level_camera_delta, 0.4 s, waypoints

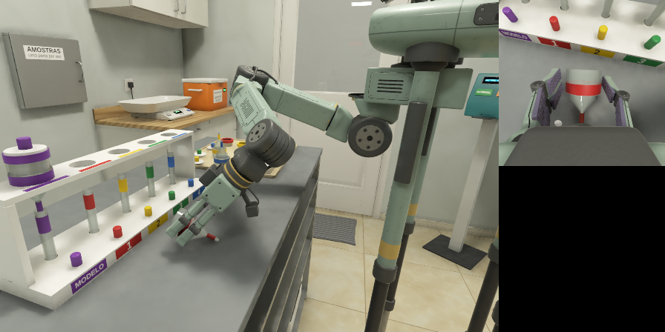R -127 307 533, -68 73 8, 12 0 99, 70. Base. Camera 343, 1 32 95, 100 -2 0

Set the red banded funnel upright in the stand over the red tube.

R488494501493499447500 B500500500
